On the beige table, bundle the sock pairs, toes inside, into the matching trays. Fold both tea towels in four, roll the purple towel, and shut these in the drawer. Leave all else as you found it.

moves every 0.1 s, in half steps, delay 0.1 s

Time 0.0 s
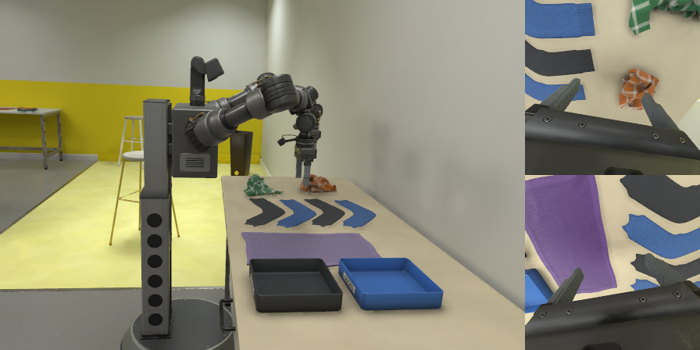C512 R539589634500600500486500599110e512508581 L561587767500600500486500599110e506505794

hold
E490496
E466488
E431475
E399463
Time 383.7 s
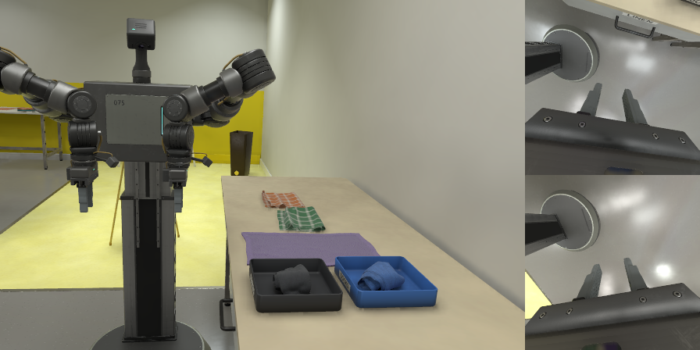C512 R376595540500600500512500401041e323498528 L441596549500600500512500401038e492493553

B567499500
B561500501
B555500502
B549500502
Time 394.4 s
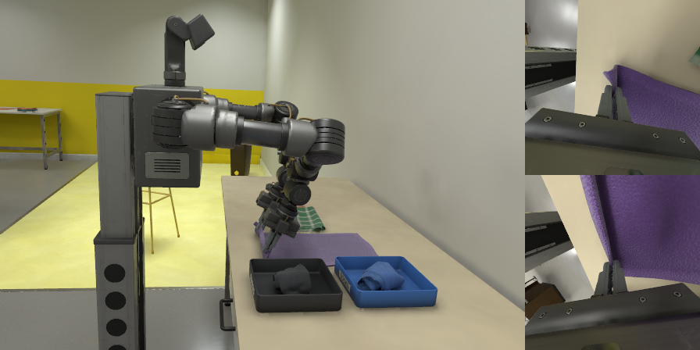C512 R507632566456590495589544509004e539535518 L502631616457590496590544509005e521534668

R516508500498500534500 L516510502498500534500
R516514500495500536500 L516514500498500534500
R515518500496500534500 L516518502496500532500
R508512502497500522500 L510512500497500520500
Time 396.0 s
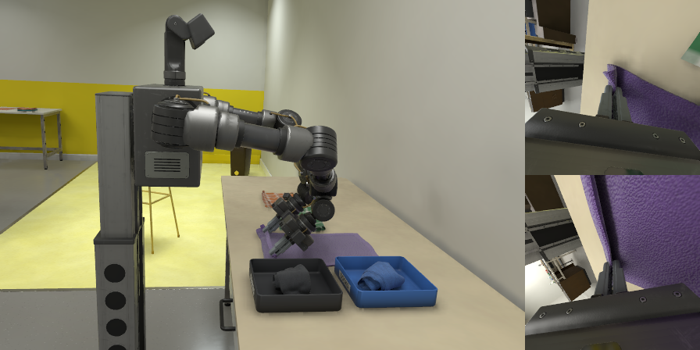C512 R511635566430571492571570507004e537542529 L506635616430571493571570507005e523541655

hold
R504504501 L504504501
R508508502500500500511 L510508502500500500510
R508504500 L510502500
R506496500500500500507 L506494501500500500511
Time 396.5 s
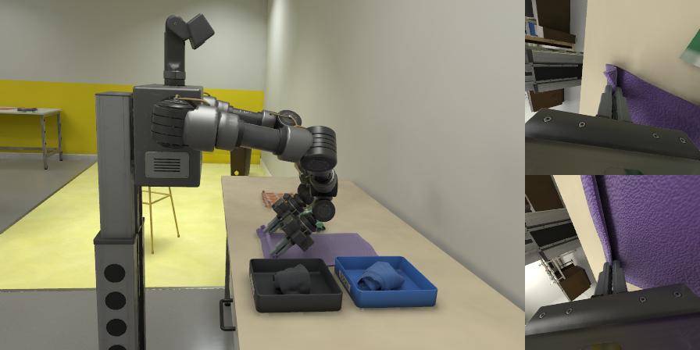C512 R512635567430571493571570507009e537542530 L507635616430571493571571507005e523542654

R506494500 L504494499500500498500
R504498499501500496500 L504498501499500496500
R504500501 L504500499499500496500
R506500500501500494500 L506500501500500494500
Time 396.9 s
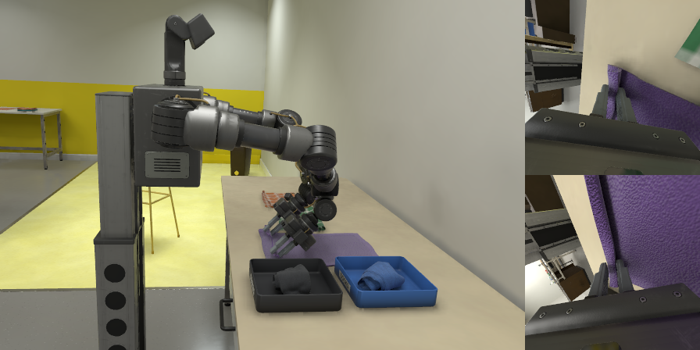C512 R513635567430571493571570507016e537541530 L508635616431572493571570507016e523541655

R512500501500500490500 L510502500502500492500e500486502
R520502501501500486500 L520502503501500488500
R526502504501500486500 L528502503502500484500
R530502503501500486500 L532500502502500484500
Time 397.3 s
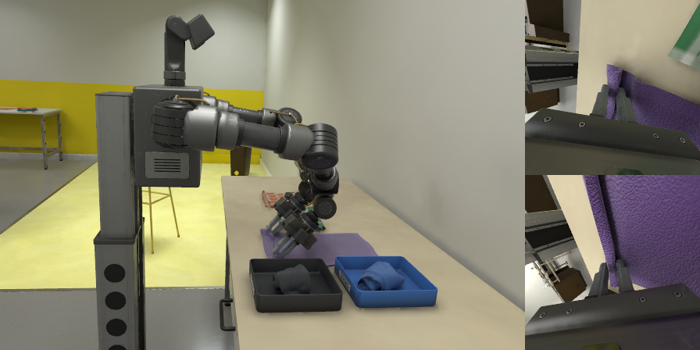C512 R515635567435576493575565508016e537540528 L510635617434575494575566507016e523539655

R528502503502500484500 L528502503502500484500
R522500501502500482504 L522500501502500484505
R514490501501500480500 L514488501501500480500
R508478500501500478508 L506476500501500478508
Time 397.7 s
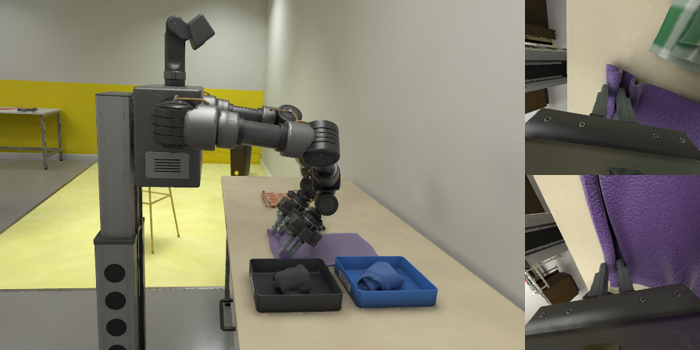C512 R521635567443582494582557508016e538537527 L516635617443582495582557508016e523536657

R504466501502500474500 L502468500502500474500
R500466500502500474504 L500468500502500474505
R498476500503500472500 L498478500503500472500
R494490499504500468504 L496488499504500468504
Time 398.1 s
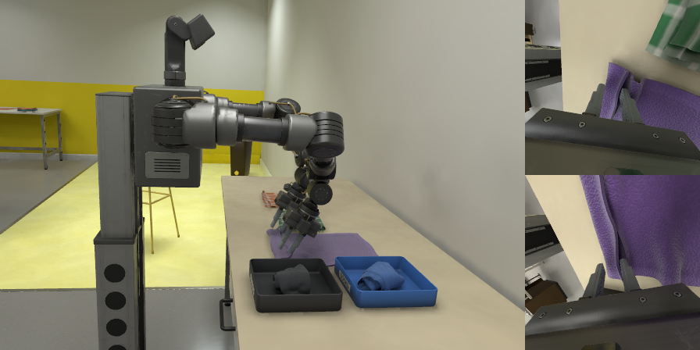C512 R522630568457590495590543509028e539530521 L517630617457590496590543509029e522530664

R490496500502500466500 L490496500502500466500
R484498498502500466505 L484496498502500466504
R478496499502500466500 L478498499502500466500
R472498497504500466504 L471498499504500466505e502490490
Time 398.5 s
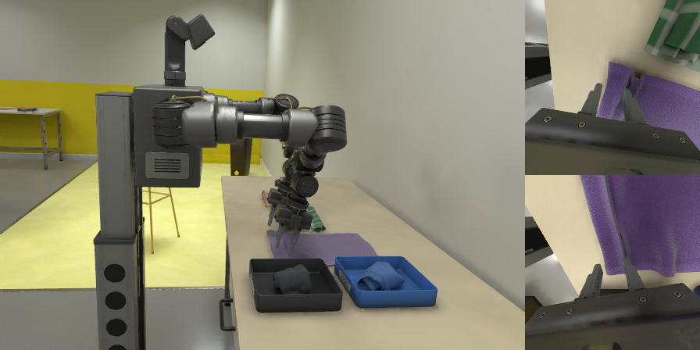C512 R520629567479598497597522510037e539527518 L515628617479598498597522510037e521526669

R466498498504500466500 L466498498504500466500
R460498494502500466505 L460498496502500466504
R456498495502500466500 L456498495502500466500
R455498497502500466500 L455498497502500468500
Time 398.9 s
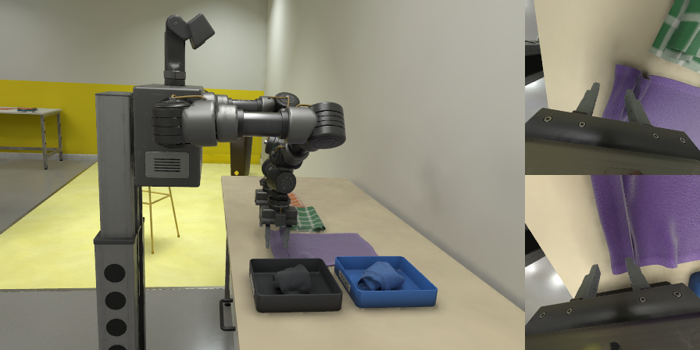C512 R514628567502600500600499510046e539525523 L509628617502600501599498510046e522525665

R469498499503500478500 L470498497501500478500
hold
R500500498
hold
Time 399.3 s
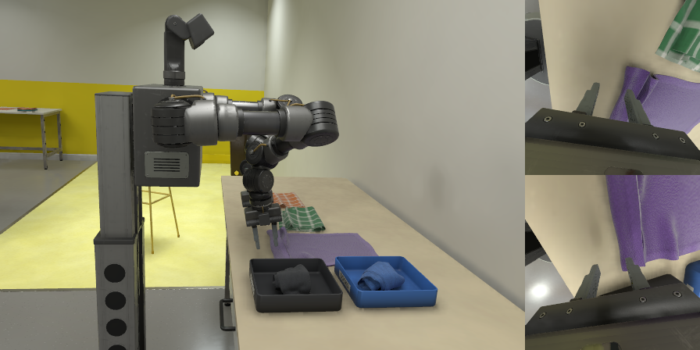C512 R508627566517598502598482510046e537526534 L503628616518598501598482510046e524527655

hold
hold
hold
R500500500
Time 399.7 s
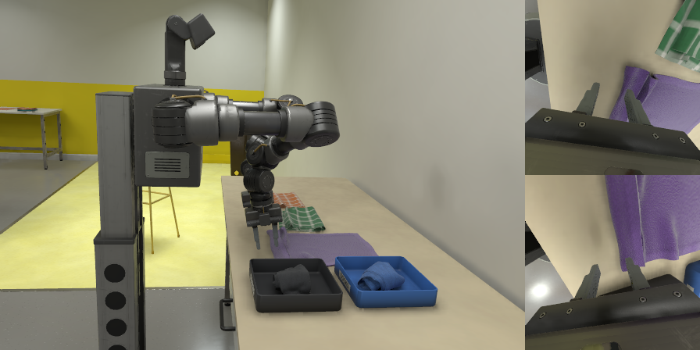C512 R508628566517599502598483510046e537526534 L503628616517598502598483510046e524527654

hold
hold
hold
hold
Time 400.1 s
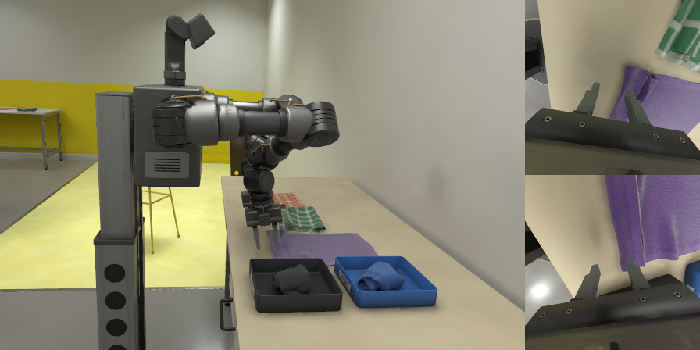C512 R508628566517599502598483510046e537526534 L503628616517599502598483510046e524527655

R522514503499500496497 L524514502501500496500
R542528504500500492500 L549528504502500492496
R549536504500500490500 L556536506500500490500e497522520
R536532503502500490497 L542532504500500490500e498522508
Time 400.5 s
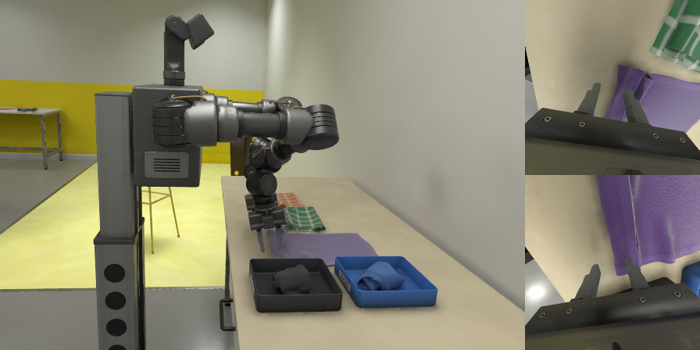C512 R513631567520598502597480510043e537528534 L509631616520598502597480510042e524529656

R520526501 L522524501
R506520501501500496500 L506520500
R500514500 L500516500
R500514500500500500495 L500514500500500500495
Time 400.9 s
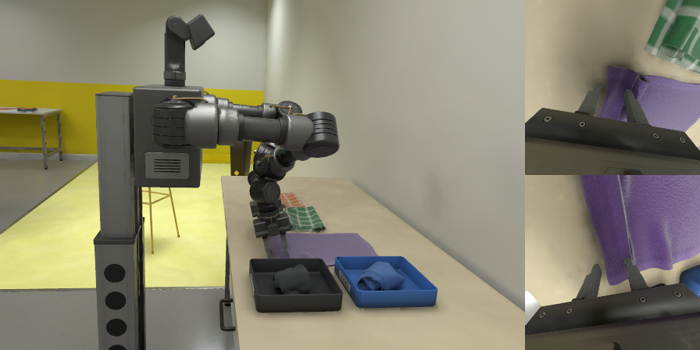C512 R516636567524597502597476510042e537533532 L513636617524597503597476510042e523533658

R504508501 L502508500
R504504499500500500494 L504504501500500500490
R504502499 L504502501
R506502500500500500493 L506502501500500500493
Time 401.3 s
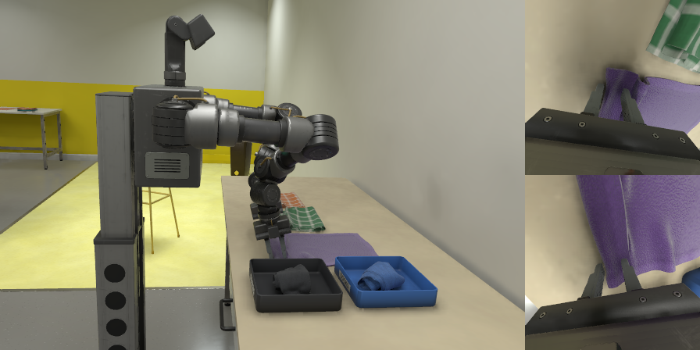C512 R517637567524597502597476510031e537534532 L513638617524597503597476510032e523535658

R506502501 L506502501
R508502502500500500496 L506502500500500500495
R506502501 L506502500
R506502500500500500494 L506502500500500500494
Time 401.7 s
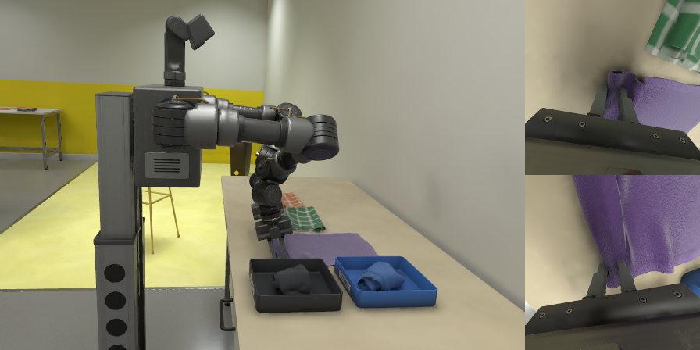C512 R518638567524597502597476510021e537534531 L515638617524597502597476510020e523535659

R506502500e500492502 L508502502
R506502500500500500492e497494503 L506502501500500500492
R506502501500500500492e500498500 L506504501500500500493
R504504501
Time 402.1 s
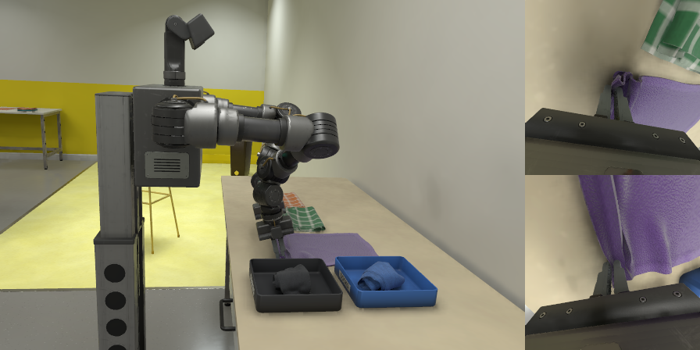C512 R519638568524597502597476510006e537533531 L516638617524597502596475510007e523535660

hold
R502502499 L502502500
R500496500499500504500 L498496501499500504500
R498488500498500508500 L494490500500500508500
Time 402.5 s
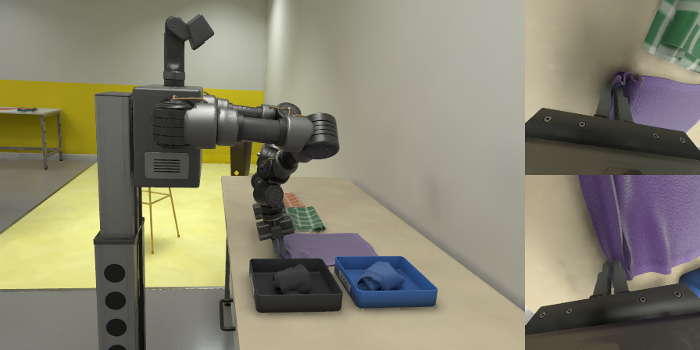C512 R519638568524597503597476510006e537534531 L516638617524597502597476510008e523535660

R494486499500500510500 L488486499500500510500
R490488498500500510500 L484486498499500512500
R486492499499500512500 L480492499499500512500
R482496499499500512500 L476496498499500512500
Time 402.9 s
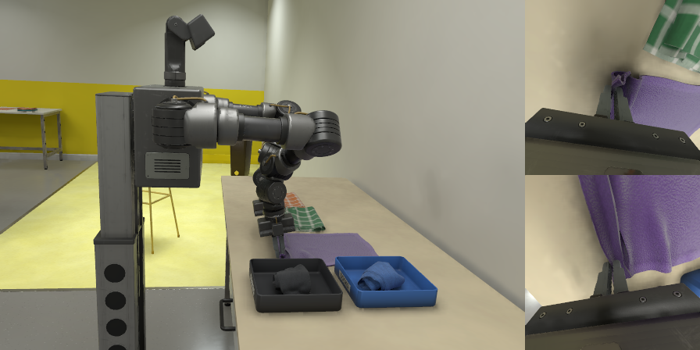C512 R518635567518598502598482510006e538531528 L514635617517598502598482509008e523532661

R476498498499500512500 L472500497499500512500
R470500497499500512500 L468500496499500514500
R464500495497500514500 L464500497499500514500
R460500496499500514500 L462500497499500512500
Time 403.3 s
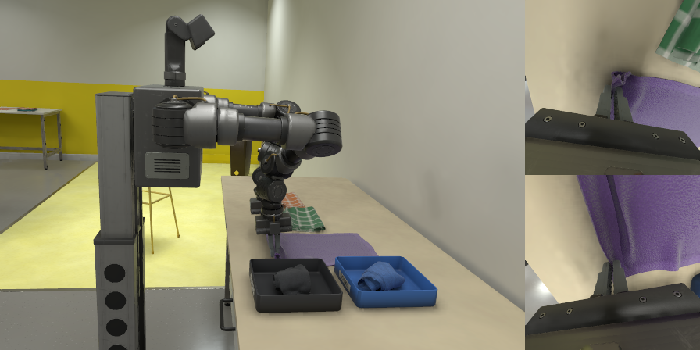C512 R513635567509600501599491510006e538531527 L508635616509600501599491510007e522532662

R456500495499500514500 L458500496499500512500
R456500495499500512500 L458500496499500512500
R468500496498500508500 L470500497
R486500499
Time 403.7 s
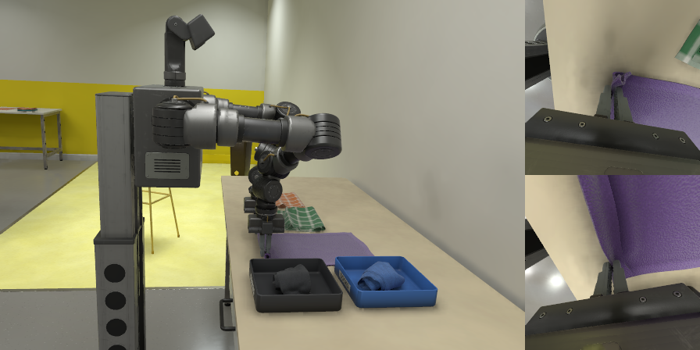C512 R505635566501600500600499510006e538533527 L500635616501600500600499510007e522534662

L498500501500500502500
Le499494498
hold
hold
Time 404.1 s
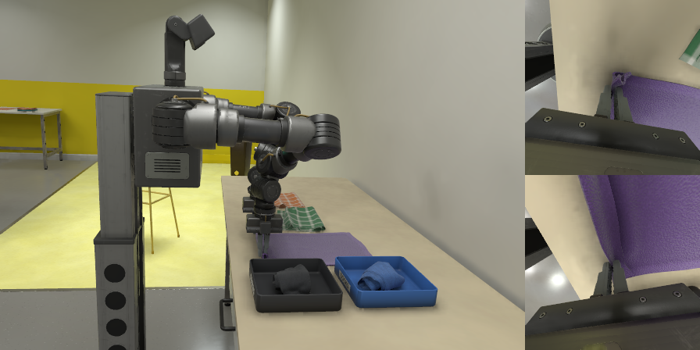C512 R504635566500600500600500510006e538533527 L499635616500600500600500510007e522534663

hold
L500500500
hold
hold
R502500499
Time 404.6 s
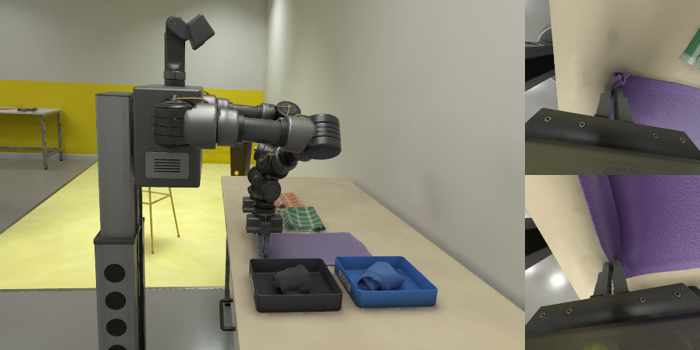C512 R504635566500600500600500510006e538533527 L499635616500600500600500510007e522533662

hold
hold
hold
R502494500499500514500 L504494501500500515500
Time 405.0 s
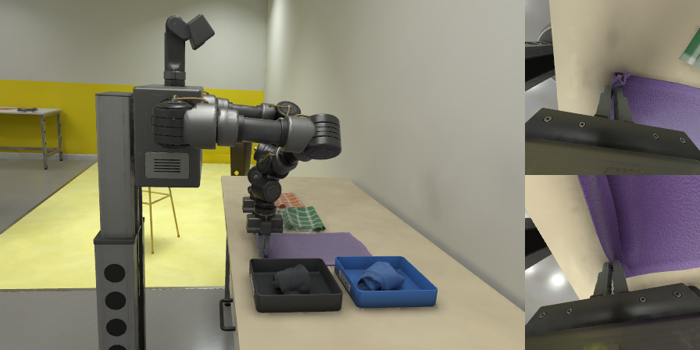C512 R505635566500600500600500510006e538533527 L499635616500600500600500510007e522533662

R506488500497500530500 L508488502499500529500
R512486501497500538500 L512486501497500538500
R514490501496500540500 L512488501496500540500
R514494501496500540500 L514492501496500540500
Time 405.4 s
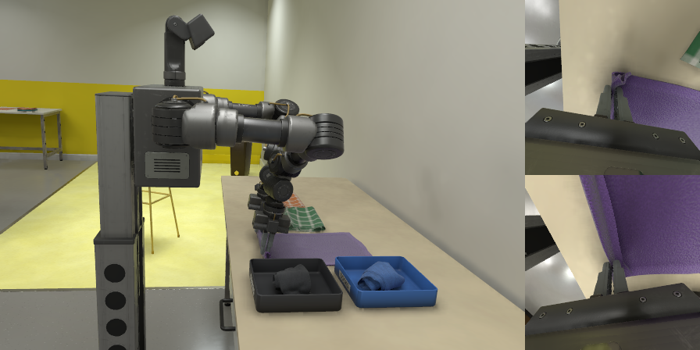C512 R506633566482598498598518510006e539532521 L501633616482598499598518509007e521532667

R516496502496500540500 L516496502496500540500
R516496502496500540500 L516498502496500542500
R518498500496500542500 L516498500496500542500
R516502502496500540500 L516500502497498538500
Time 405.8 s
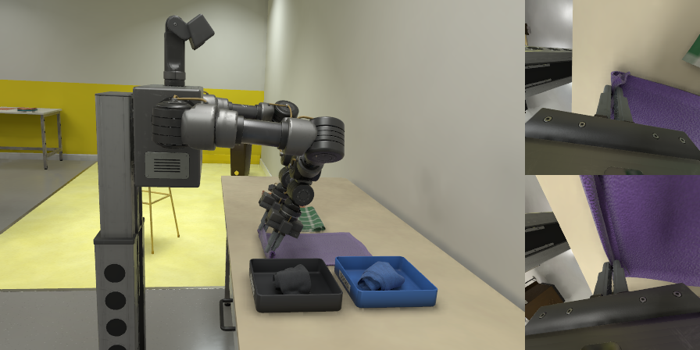C512 R509632566456590495589544509006e539534518 L504632616456589496589545508007e521533668

R514506501497500538500 L514506501497498536500
R510510500497500536500 L510512502497500536500
R508512500498500534510 L510512500498500534509
R506504500499500522500 L506504500499500522500
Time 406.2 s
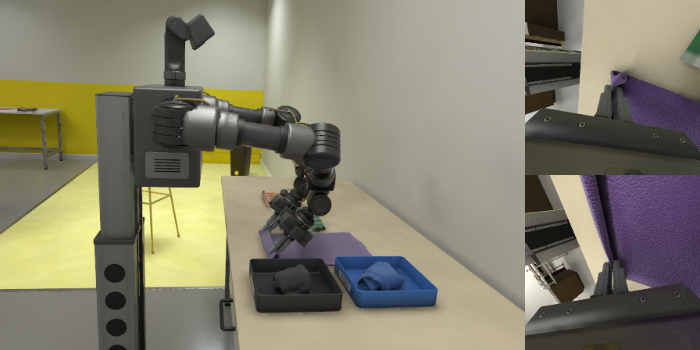C512 R512634567435575493575566508006e538539524 L507634617435576493575566507007e523538661

R504496501500500510514 L504496499500500510508
R500492500 L502492500
R500494500 L502494500
R506494501499500496500 L508494502501500496500
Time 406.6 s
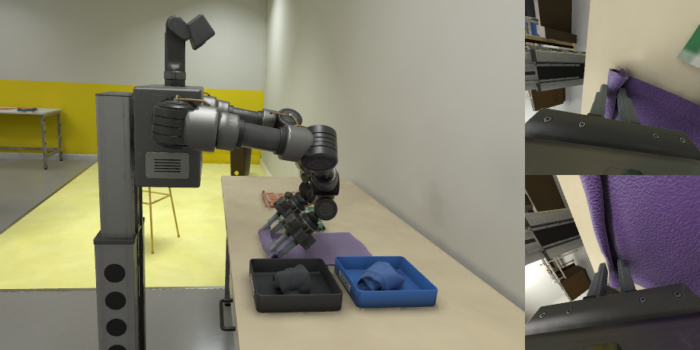C512 R513633567429570493570571507020e537541529 L508633616429570493570571507019e523540655

R516496502 L514496501
R522494503501500494500 L522496501500500494500
R524494502501500494500 L524494502500500494500
R522492501501500494500 L522492501500500494500e503480495
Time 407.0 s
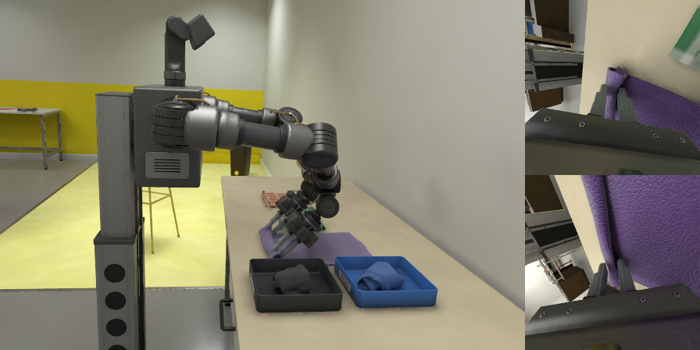C512 R516632567431572493572569507020e537540530 L511632617431572493572569507019e524538654

R518492500500500494503 L516490502501500494503
R512482501500500484500 L512482501502500482500
R508474500501500469504 L510474502503500470505
R508468500503500462500 L506468501503500462500
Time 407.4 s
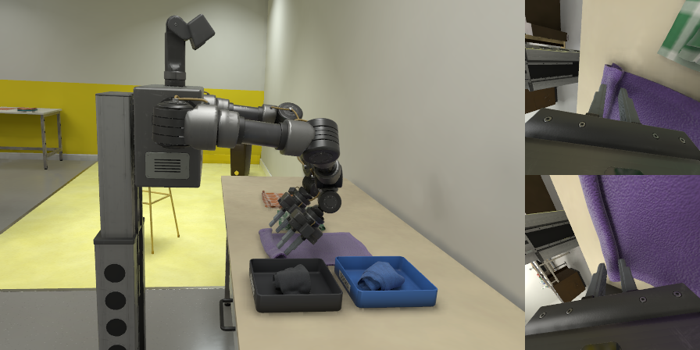C512 R519630567437578493577563507026e537536529 L514630617438578494578563508025e524534655

R506472501503500462504 L504470499503500462504
R504482501503500462500e506458468 L504482499503500462500
R502496500504500460504 L502496499503500462504
R496502499504500460500 L498504501504500460500
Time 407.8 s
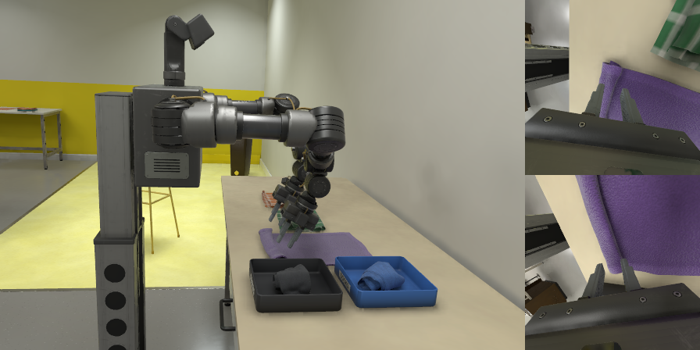C512 R520625567460592495591540509034e539528520 L515625617460592496591540509033e522526665

R490502500504500460504 L490504500504500460504
R482502498504500460500 L482502500504500460500
R476502498504500460504 L476502498504500460504
R470502497504500460500 L470502497504500460500e507496473
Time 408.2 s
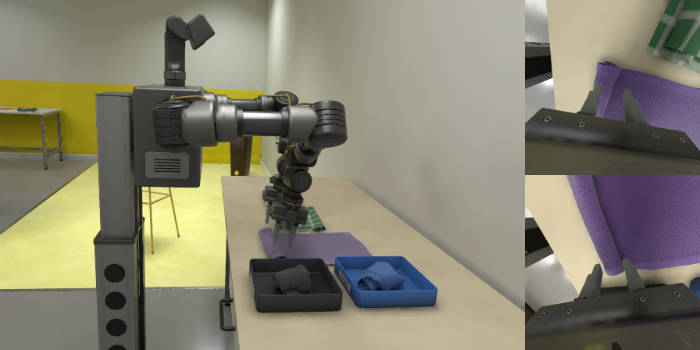C512 R518626567486599498599514510042e539524518 L513626617486599499599514510041e521524669

R466502496504500460504 L466502496504500460504e512498452
R462504497504500460500 L462502497504500460500
R462502497503500464500 L462502497503500464500
R473500499502500476500 L474500496502502476500
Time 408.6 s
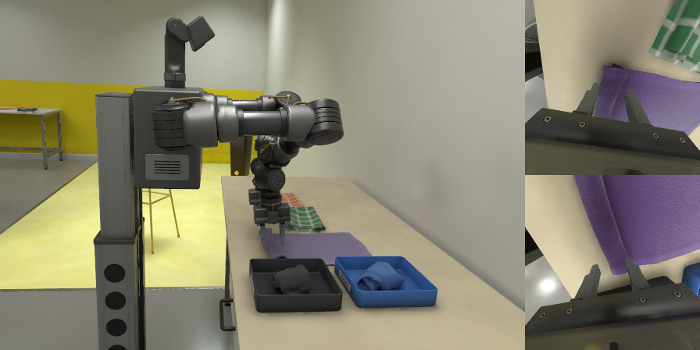C512 R511627566513599501599487509046e538524527 L506626617513599502599487510045e523524661

hold
R500500500500500498500 L500500500500500498500
hold
hold
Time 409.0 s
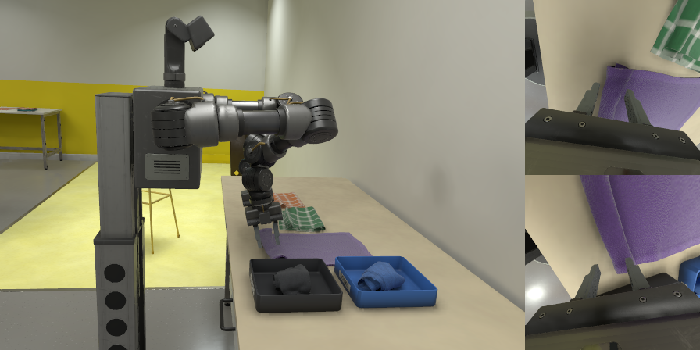C512 R509626566521598502597479509046e536524537 L504626616521598502597479510045e524525652

R510514500500500492500 L502514500502500492500
R520528501502500484500 L506528501502500484500
R524536502501500480500 L508534502503500480500
R520530501501500482500 L508530500501500480500
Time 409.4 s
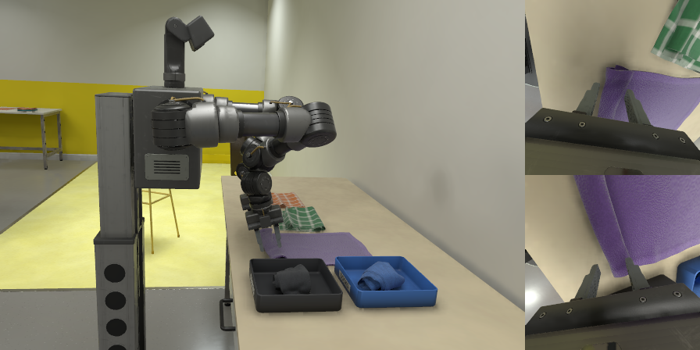C512 R512630566527596503596473509046e535527539 L504630616527596503596473509045e525528648

R512526503501500488500 L504526499
R504522501 L500522500
R500518500500500498500 L500518500
R500516500500500498496 L500516500500500500496
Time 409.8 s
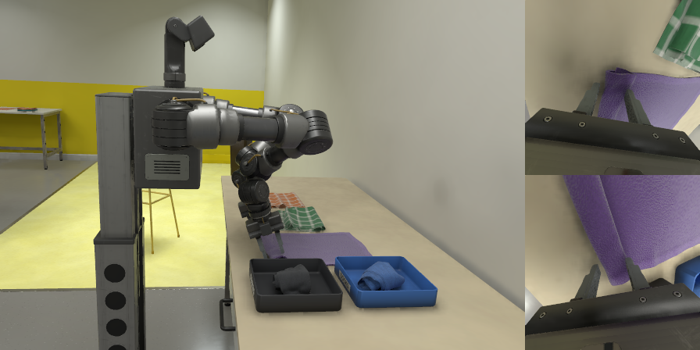C512 R514635567534594503594466509046e534533543 L505635616534594503594466509045e525535641

R502510500 L502510500
R504504499500500500495 L504506501500500500491
R506502500 L506502500
R506504500500500500493 L506502500500500500495
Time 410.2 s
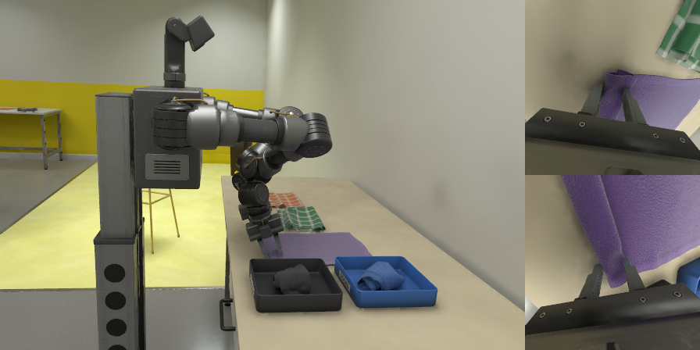C512 R514637567534594503593466509037e534535543 L506637616534594503594466509037e525537642

R506502501 L506502501
R506502501500500500496 L506502501500500500494
R506502501 L506502501
R506504500500500500494 L506502500500500500495
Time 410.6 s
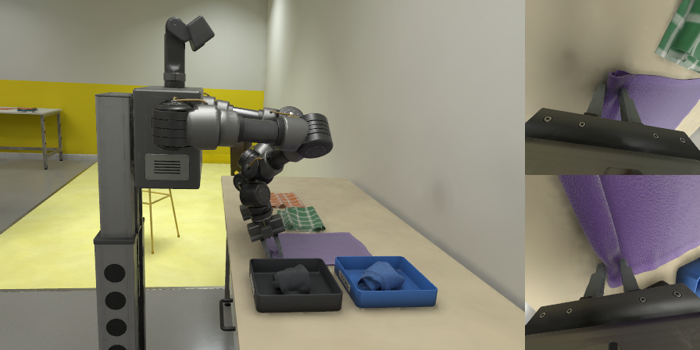C512 R515637567534594503593465509026e534535542 L507637616534594503593466509026e525537644

R506504500 L506504500
R506504500500500502490 L506504500500500500490
R506504500500500502490 L506504501500500500490
R506506500500500502494 L506504501500500500493
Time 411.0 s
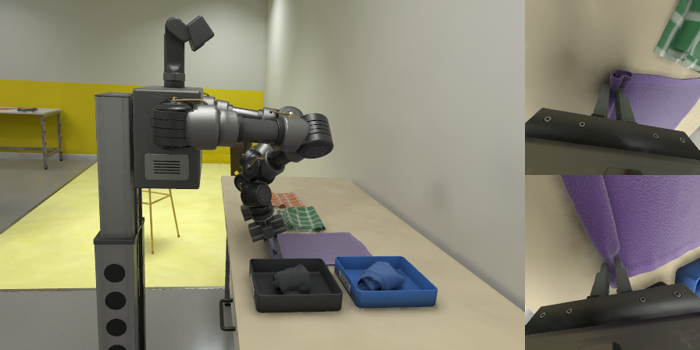C512 R516637567534594503593466509012e535535541 L508637616534594503593465509013e525537645

R504506499500500500494 L504504501500500500493
R502504499500500502500 L502504500501500504494
R500500498499500514500 L501500502500500516500
R499494498497502528500 L505494503499498529500
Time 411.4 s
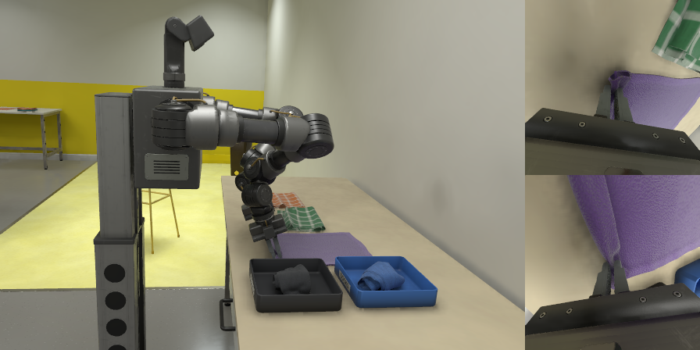C512 R516637567534594504594466510007e535535540 L509637616534594503594466509008e525537646

R499488498495502536500 L508490502498498534500
R499486498495500538500 L508488502497500538500
R502484500496500540500 L508486500496500540500
R506484500498500541500 L510484500496500542500e489474551
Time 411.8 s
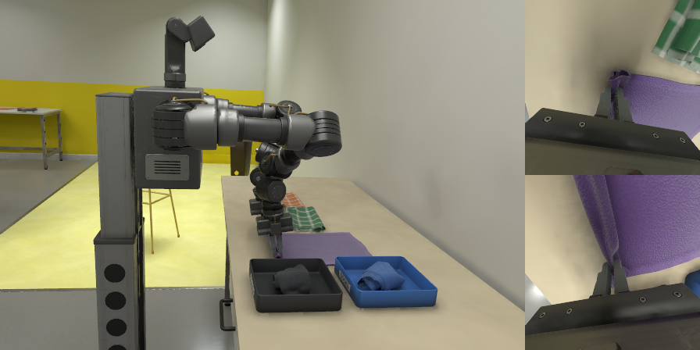C512 R516635567512599500599488510007e538531528 L510635617512599502599488510007e523532660

R512486501498500543500 L512486501496500542500e494480533
R516490502498500543500 L516486502494500542500e496486526
R518492502496500542500 L516490502494500542500
R516492502496500540500 L516494502496500540500
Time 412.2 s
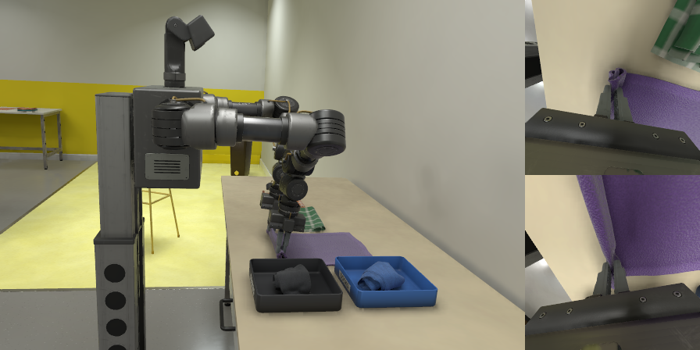C512 R519632567484599498598517510007e539530519 L513632617484599499598516510007e521529668

R510496502497500528500 L510498500497500528500
hold
hold
hold
